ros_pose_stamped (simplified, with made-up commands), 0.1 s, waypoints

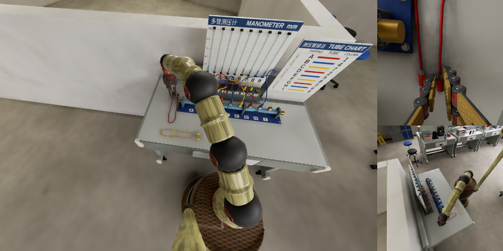R 728 386 38, 10 1 -99, -7 100 0, 12. Base. Camera 47 203 758, 49 4 -87, 10 -100 0
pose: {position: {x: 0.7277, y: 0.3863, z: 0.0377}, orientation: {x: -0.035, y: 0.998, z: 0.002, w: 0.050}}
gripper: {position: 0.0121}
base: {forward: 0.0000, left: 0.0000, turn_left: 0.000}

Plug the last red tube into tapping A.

pose: {position: {x: 0.7098, y: 0.3870, z: 0.0866}, orientation: {x: -0.031, y: 0.998, z: 0.000, w: 0.048}}
gripper: {position: 0.0001}
base: {forward: 0.0006, left: -0.0002, turn_left: 0.001}
